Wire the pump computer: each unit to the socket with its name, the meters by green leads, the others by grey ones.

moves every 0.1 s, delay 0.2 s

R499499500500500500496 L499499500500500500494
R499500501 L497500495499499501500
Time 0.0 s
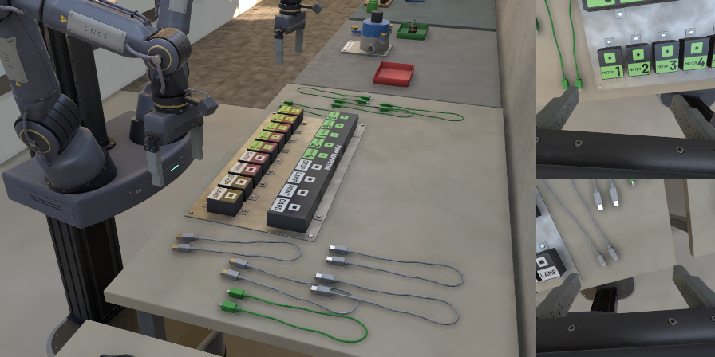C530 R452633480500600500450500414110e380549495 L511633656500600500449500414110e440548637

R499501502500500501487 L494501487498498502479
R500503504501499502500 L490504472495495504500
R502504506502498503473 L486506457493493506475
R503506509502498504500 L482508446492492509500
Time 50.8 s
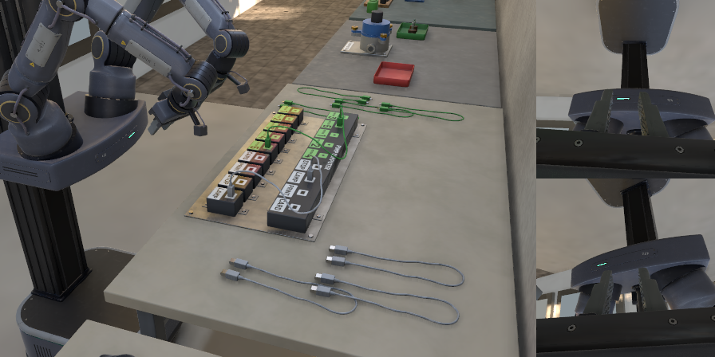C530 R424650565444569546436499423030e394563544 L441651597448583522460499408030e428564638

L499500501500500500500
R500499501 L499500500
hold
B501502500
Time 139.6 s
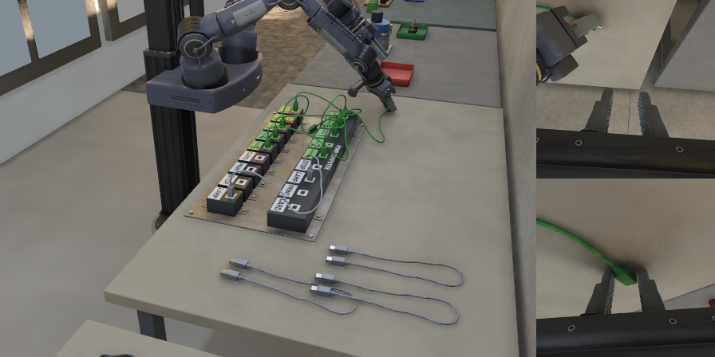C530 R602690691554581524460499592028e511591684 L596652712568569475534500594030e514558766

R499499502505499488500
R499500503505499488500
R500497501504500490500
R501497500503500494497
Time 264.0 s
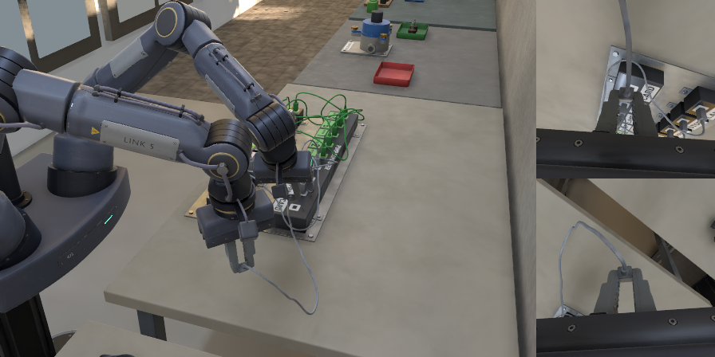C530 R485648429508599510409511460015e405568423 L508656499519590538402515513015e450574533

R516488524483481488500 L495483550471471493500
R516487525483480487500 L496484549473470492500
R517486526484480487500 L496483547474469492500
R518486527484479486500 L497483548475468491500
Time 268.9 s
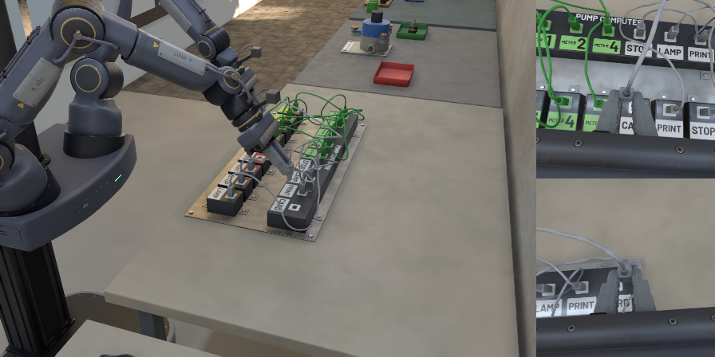C530 R507654516561576479468500405015e408567503 L492654587555581481467500405015e407551622

R505532506 L494531492500501500500
R503531505 L496530495
R501522503499500499500 L497522498
R499513501 L498513500
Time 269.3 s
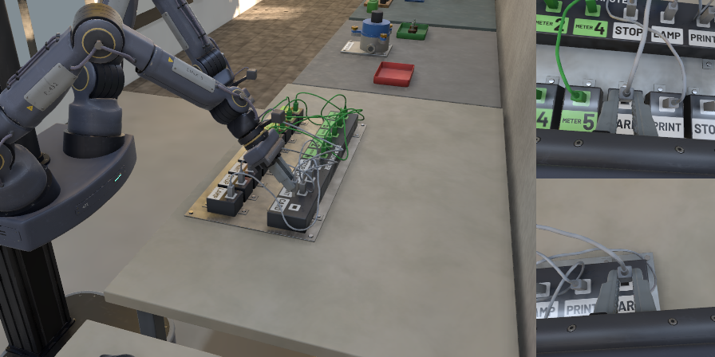C530 R510667520561576479467500406015e414574510 L489668583554581480466499406015e417552606

L498505500
R498500499
hold
hold
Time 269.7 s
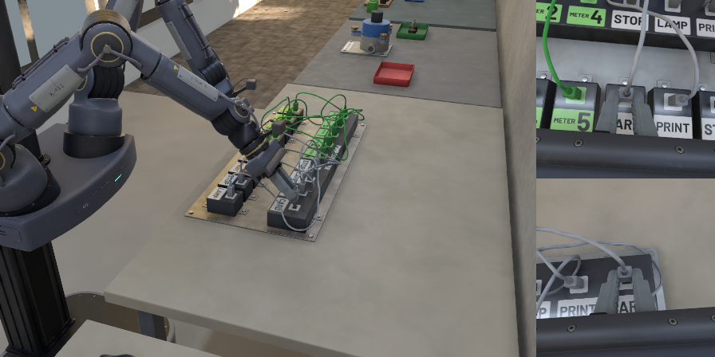C530 R510672521562576478467500406015e416578514 L489673583554581480467499406015e423554598

R499500500
R499502500 L499501499
R499504500 L499503499
R499505499 L499504499
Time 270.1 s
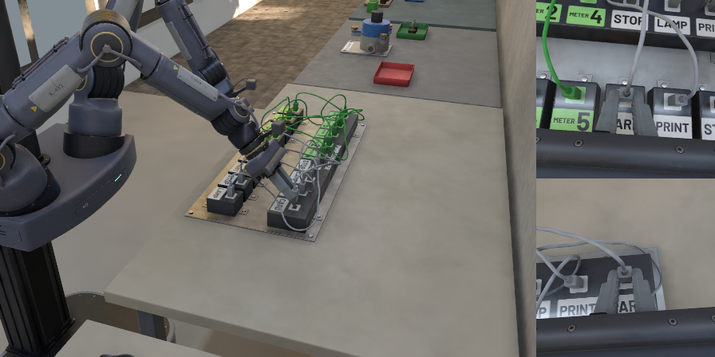C530 R510673521562576478467500406015e416578514 L489673583554581480467499406015e423554598

R499505500 L499505499
R498505500 L499505500
R498505500 L499505500
R499506499e503504496 L499506500
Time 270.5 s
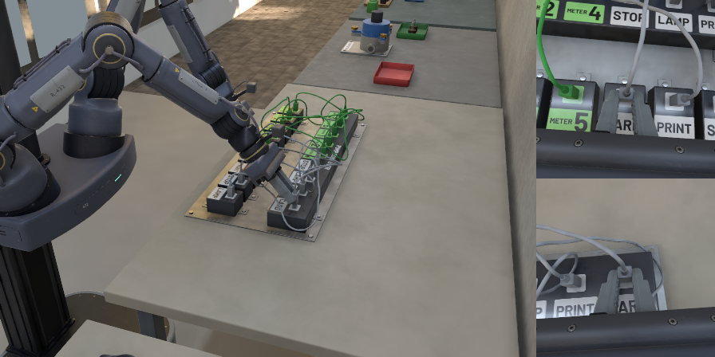C530 R510675521562576478467500406015e417579515 L489675583554581480467499406015e424555595

R499508499e504505496 L499508500
R499508499e503505498 L499508499
R499509499e503505501 L499509499
R499511499e503506501 L499511500
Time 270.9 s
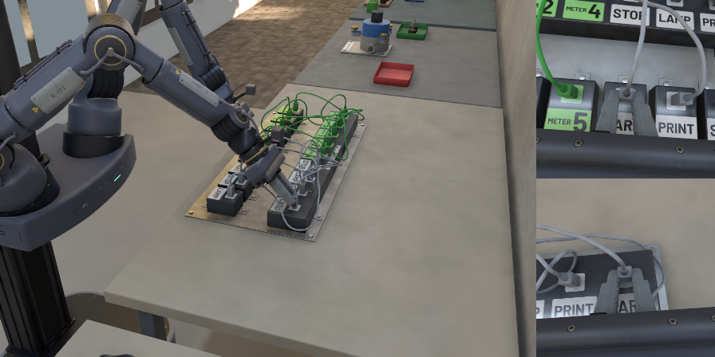C530 R510676521562575478467500406015e418580515 L489676583555581479467499406015e426556594

R499513499e504506501 L500513500
R499514499e504507501 L500515500
R500500500500500500500 L500500500500500500500
R499500499500500501500 L500500500500500501500
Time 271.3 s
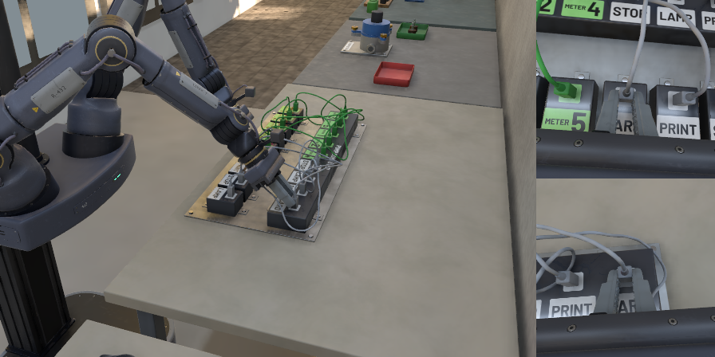C530 R510677521563574478467500406015e418581517 L489678583556580479467499406015e428558592

hold
hold
hold
hold
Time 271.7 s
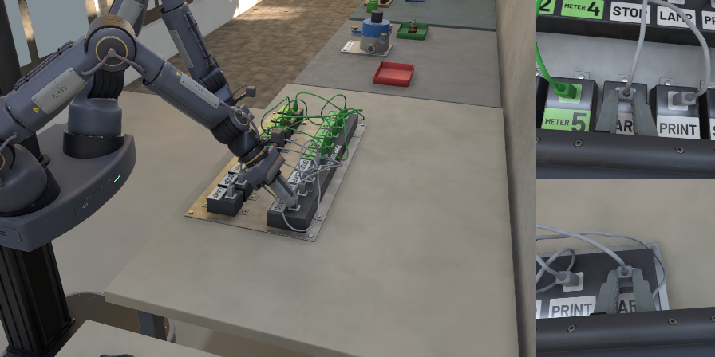C530 R510677521563575478467500405015e418581516 L489678583555581479466499406015e427557592

L499499500
hold
hold
hold
hold
R499500499500500500515 L499499500500500500515
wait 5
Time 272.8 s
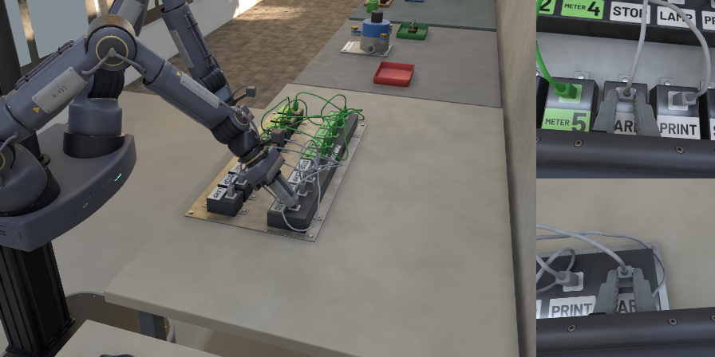C530 R510678521562575478467500405024e418581516 L489678583555581479466499406026e427557593

R497496501501500500512 L496496500501500500513
R493491502 L493490501502500501500
R488479503500500500516 L489480503506501501516
R483465505 L485469506512504501500
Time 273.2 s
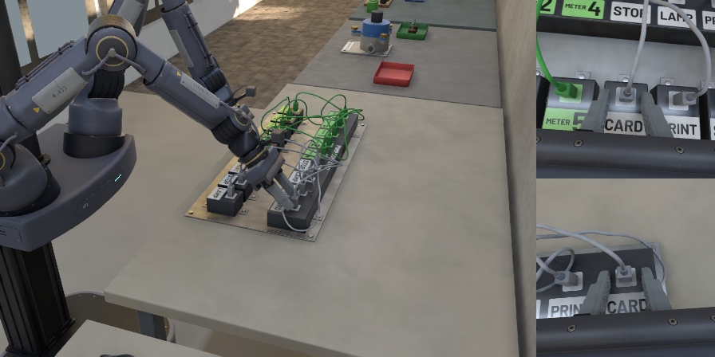C530 R510677521562575479467500405042e418580516 L488677583555581479466499406043e427557593

R480453506500500500504 L483459507518505502503
R479446506 L483453508521505503500
R478446507 L482451508515503503500e451488539
R475450508 L477452508504500502500e453498568
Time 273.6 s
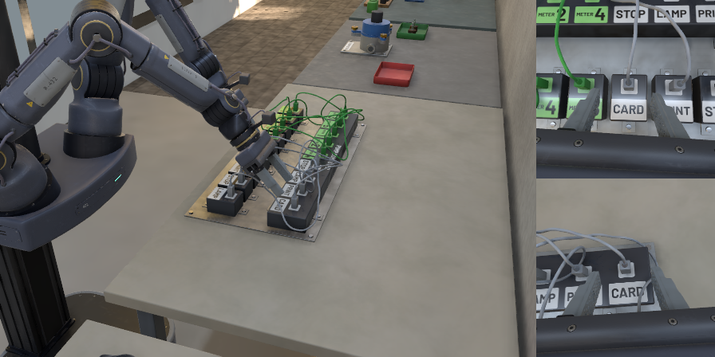C530 R504665523562575479467500405060e411571514 L483666585553584490462512408060e412549597

R473456510 L474455509494497501500
R473461509 L472459508488495499500e461527592
R474465509 L472461506485495498500e459535582
R477470507 L475464506485496497500e461536562
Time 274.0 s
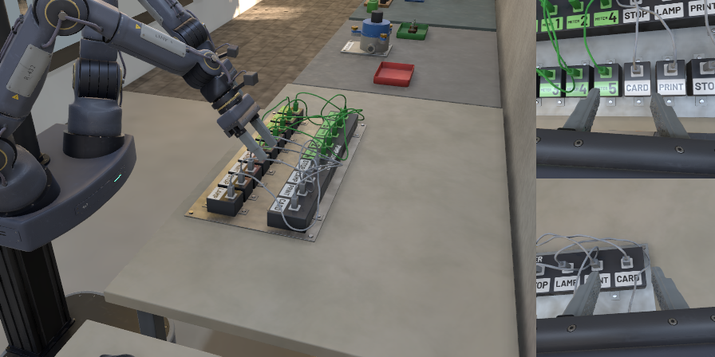C530 R494644526562575479467500405060e398559508 L474647588550587497461519410060e392548622

R482476505 L480471504488497497500
R489485502 L487482502492498498500
R494494501 L494492500496499499500
L498497499
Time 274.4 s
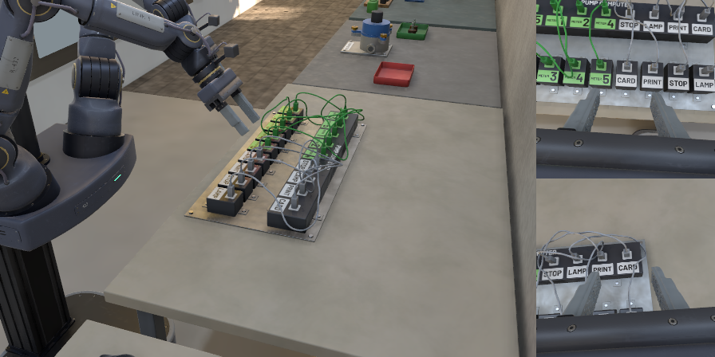C530 R485631529562575479467500405060e388553505 L465632591554582482466502406060e376562650

R499500499
hold
hold
R499499499
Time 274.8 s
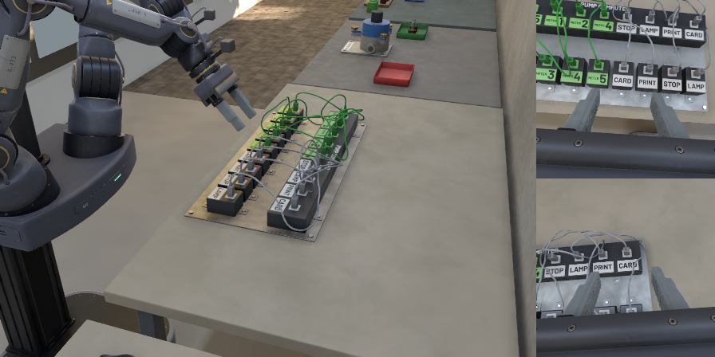C530 R484630530562576479467500405060e387552505 L463630591555581480467499406060e374565653

hold
hold
hold
hold
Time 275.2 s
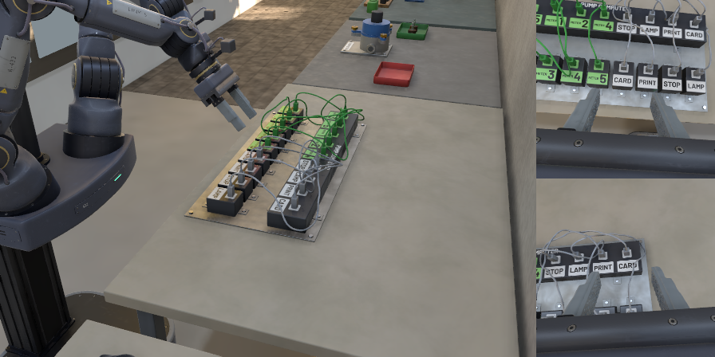C530 R484630530562576479467500405060e387553505 L463630591555581480467499406060e374565653

hold
hold
